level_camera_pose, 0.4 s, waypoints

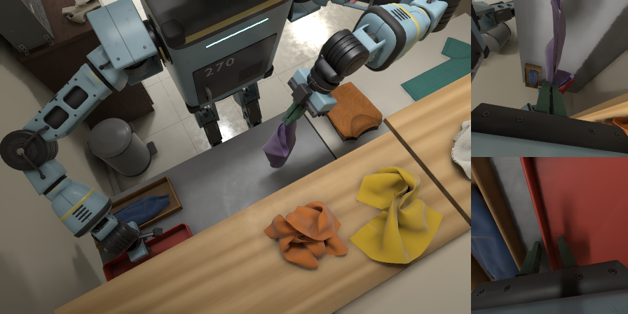R -361 998 90, 0 100 0, 47 0 -88, 31. L 98 660 365, -47 85 -25, 47 0 -88, 3. Base. Camera 1045, -5 93 37, 100 6 0
R410749273500600500547500412031 L525665341453585475547500412003 B500500500

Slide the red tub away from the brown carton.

R410750273500600500548500412021 L525665341453585475547500412004
